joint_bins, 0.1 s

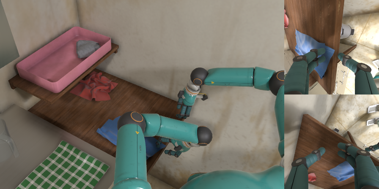R joints 111 55 -96 87 -79 59 65, 589 -122 908, 18 17 -97, -97 22 -14, 32, tips 0 -25 145, 12 24 147, -12 23 147. L joints 107 14 -99 90 -115 98 -34, 470 -7 828, 47 44 -76, -56 -52 -64, 32, tips 0 25 146, 12 -24 147, -12 -23 147. Torso joints 444. Base. Camera -221 311 1848, 70 -22 -68, -28 -96 2

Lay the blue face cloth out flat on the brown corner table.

128 128 128 128 128 128 128 64 128 128 128 128 128 128 128 128 128 128 128 128 128 128 128 128 65 128 128 128 128 128 128 128 128 128 128 128 128 128
